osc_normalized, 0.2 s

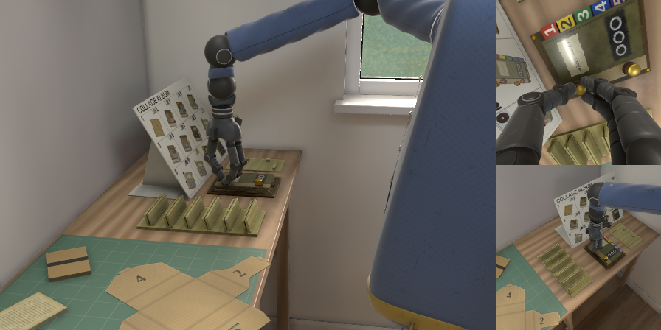R 806 -403 49, 1 0 -100, -100 7 -1, 7, tips 0 -15 176, 15 13 177, -15 16 178. Base. Camera -86 861 654, 51 -79 -35, -85 -53 -2

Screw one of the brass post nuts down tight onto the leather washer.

[-0.006, -0.009, -0.001, 0.000, 0.003, -0.573, 1.00, 0.000, 0.000, 0.000, 0.000, 0.000, 0.000, 0.000, 0.000, 0.000, 0.000, 0.000, 0.000]
